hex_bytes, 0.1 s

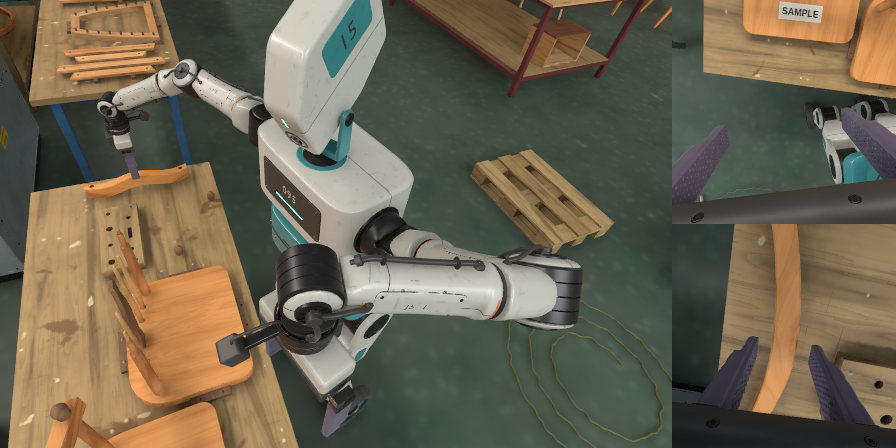R -614 1009 1107, 0 100 0, 43 0 -90, 58. L 5 593 223, 0 100 0, -62 0 78, 128. Base. Camera 1111, 7 74 67, 100 -9 0

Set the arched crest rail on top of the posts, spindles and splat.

7FD80B8A17FD80680E8B9800800800800800800000800800800
